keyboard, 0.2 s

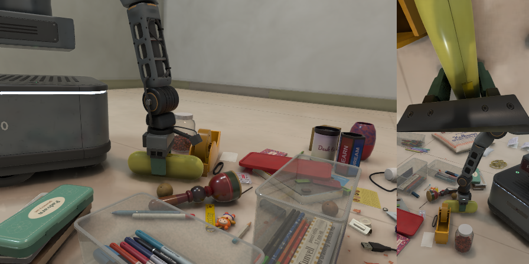R -90 275 681, 1 100 9, -12 9 -99, 47. Camera 311, 1 25 97, 100 -5 0

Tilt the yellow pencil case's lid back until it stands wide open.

> r2 s1 k1 x3
